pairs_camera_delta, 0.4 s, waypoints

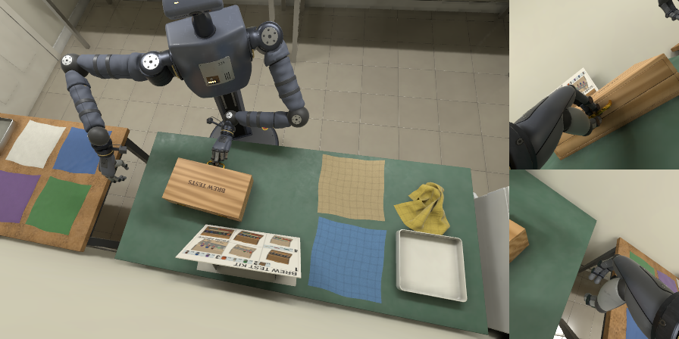R -582 14 1160, 16 20 97, -32 94 -14, 28, tips 15 26 124, 23 68 125, 6 68 126, -10 40 66, -21 39 60. L -175 -28 1211, -13 89 43, 26 -39 88, 0, tips 16 -41 124, 26 -56 127, 6 -53 126, -10 -43 56, -22 -42 51. Base. Camera 1960, -10 -35 -93

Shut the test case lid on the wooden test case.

R: position x=+0 y=+0 z=+0 grip=+1 thumb thumb_x=+0 thumb_y=+0 thumb_z=+0 index index_x=+0 index_y=+0 index_z=+0 middle middle_x=+0 middle_y=+0 middle_z=+0 ring ring_x=+0 ring_y=+0 ring_z=+0 little little_x=+0 little_y=+0 little_z=+0 | L: position x=+0 y=+0 z=+4 rotation rx=+0.3 ry=+0.4 rz=+0.0 grip=+14 thumb thumb_x=+0 thumb_y=+8 thumb_z=+0 index index_x=-1 index_y=-9 index_z=-2 middle middle_x=+0 middle_y=-9 middle_z=-1 ring ring_x=+0 ring_y=+2 ring_z=+4 little little_x=+1 little_y=+2 little_z=+3
